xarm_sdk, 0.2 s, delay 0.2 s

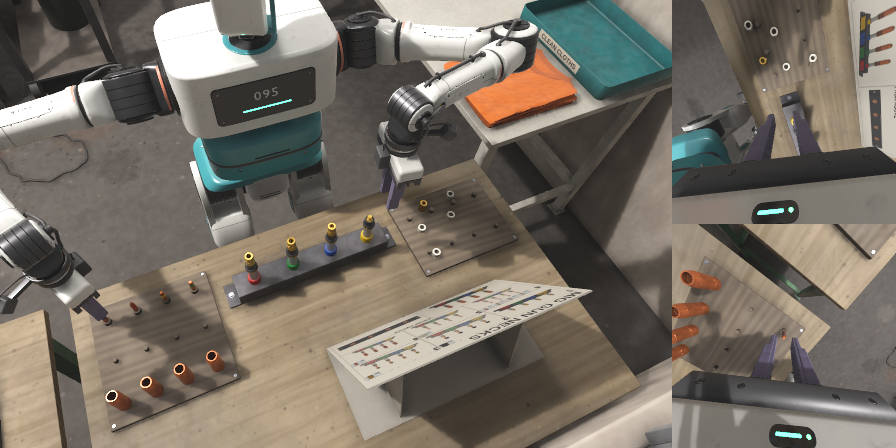R 340 -438 79, 0 0 -100, -87 -49 0, 26. L 339 199 147, 0 -1 -100, 99 -12 0, 33. Base. Camera 831 -149 991, -47 22 -85, 37 93 3
right.set_servo_cartesian([339.6, -438.2, 78.9, -179.8, 0.0, -60.6])
right.set_gripper_position(172)
left.set_servo_cartesian([338.5, 199.3, 147.0, -180.0, 0.3, 82.9])
left.set_gripper_position(218)
base.move(0.0, 0.0, 0.0)

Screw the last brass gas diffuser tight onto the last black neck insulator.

right.set_servo_cartesian([339.5, -438.2, 78.9, -179.8, -0.1, -60.6])
left.set_servo_cartesian([330.6, 246.6, 127.7, -179.8, 0.1, 131.0])
